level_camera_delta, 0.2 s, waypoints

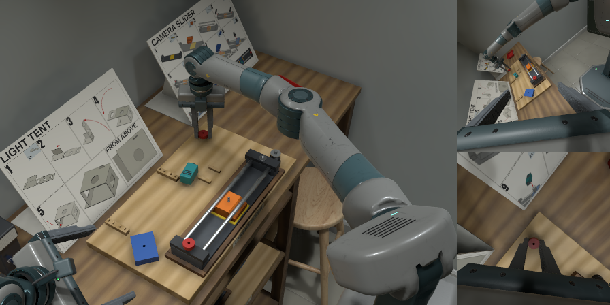R -72 1135 1247, 0 100 0, 100 0 -3, 28. L -211 830 569, 41 62 67, 55 41 -72, 128. Base. Camera 1983, 0 70 72, 100 0 0

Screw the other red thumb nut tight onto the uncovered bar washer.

R513477490500461500472 L500500500 B500500500
